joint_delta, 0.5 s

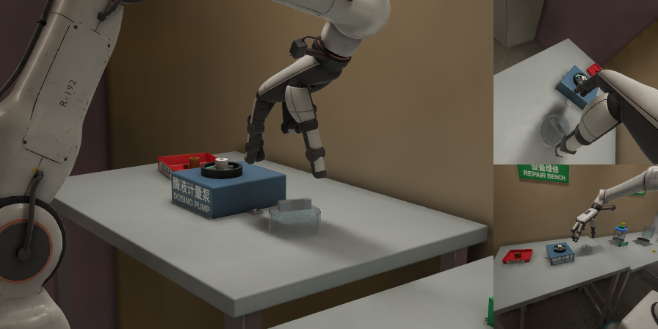R joints 8 20 84 8 97 -132, 611 56 121, 1 1 -100, 6 100 1, 135, tips 21 -12 176, 34 143 179, 9 146 178, -14 57 93, -30 55 85. Torso joints 359. Camera -326 -796 408, 69 69 -23, 71 -70 0

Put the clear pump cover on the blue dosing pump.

R523523521497486456501t500500500i500503499m500500500r500500500l500500500
